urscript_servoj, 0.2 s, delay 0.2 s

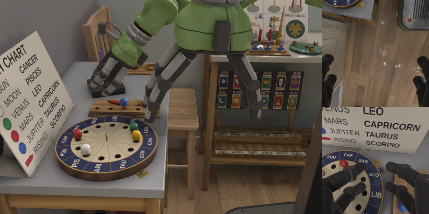R joints -19 -17 60 45 147 61 -80, 615 -72 128, 63 -2 -78, -3 -100 -1, 33, tips 18 -24 147, 18 24 146, -18 24 146, -18 -25 147. L joints 20 -24 78 62 122 152 98, 452 312 254, 5 -6 -100, -100 2 -6, 126, tips 18 74 147, 18 -74 147, -18 -74 147, -18 74 147. Torso joints 821. Camera 563 709 474, -12 -87 -47, -99 13 0
servoj([-0.3319, -0.2963, 1.0556, 0.7824, 2.5725, 1.0647, -1.3903]) # right
rq_move(189) # right
set_thumb([0.018, -0.024, 0.147]) # right
set_index([0.018, 0.024, 0.146]) # right
set_middle([-0.018, 0.024, 0.146]) # right
set_ring([-0.018, -0.025, 0.147]) # right
servoj([0.3490, -0.4138, 1.3580, 1.0827, 2.1214, 2.6508, 1.7031]) # left
rq_move(0) # left
set_thumb([0.018, 0.074, 0.147]) # left
set_index([0.018, -0.074, 0.147]) # left
set_middle([-0.018, -0.074, 0.147]) # left
set_ring([-0.018, 0.074, 0.147]) # left
set_torso([0.821])

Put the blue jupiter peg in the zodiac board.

servoj([-0.2785, -0.4917, 1.0798, 0.9149, 2.4899, 1.0561, -1.2606]) # right
rq_move(188) # right
set_thumb([0.018, -0.025, 0.147]) # right
servoj([0.3479, -0.4105, 1.3552, 1.0818, 2.1218, 2.6491, 1.7051]) # left
